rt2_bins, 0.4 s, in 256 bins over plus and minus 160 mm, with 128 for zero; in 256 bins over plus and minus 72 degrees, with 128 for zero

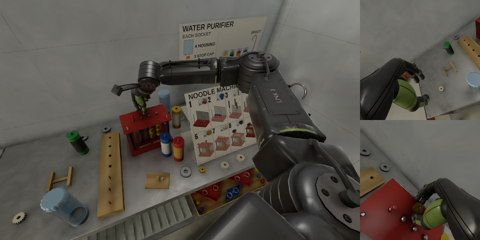R 590 -221 990, -1 0 -100, 100 -3 -1, 27, tips 14 26 124, 24 68 125, 6 68 125, -10 40 60, -22 41 55. L 421 255 1181, 1 0 -100, -99 17 -1, 35, tips 15 -22 124, 24 -72 126, 6 -72 125, -10 -40 66, -21 -39 60. Base. Head -37 43. Camera 89 -49 1406, 58 -43 -69, -60 -80 0

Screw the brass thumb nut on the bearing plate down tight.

0 128 128 127 128 128 189 181 128 128 128 128 129 128 128 128 128 128 128 129 129 126 131 128 128 128 128 128 128 161 128 128 128 128 128 128 128 128 128 128 128 128 128 128 128 128 128 128 128 128
